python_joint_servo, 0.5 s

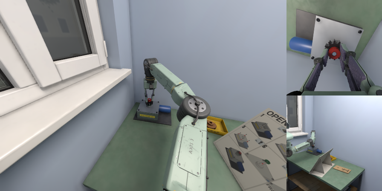R joints 16 104 -80 60 -82 106 -153, 832 165 150, -1 0 -100, -34 94 0, 28. Torso joints 604. Base. Camera 242 27 537, 82 26 -51, 30 -95 0
arm.servo_j([0.277, 1.814, -1.396, 1.052, -1.437, 1.845, -2.669])
arm.gripper.move(0.028)
torso.move(0.604)
base.move(0.000, 0.000, 0.000)

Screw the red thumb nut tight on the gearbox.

arm.servo_j([0.287, 1.840, -1.439, 1.058, -1.389, 1.813, -1.472])
arm.gripper.move(0.000)
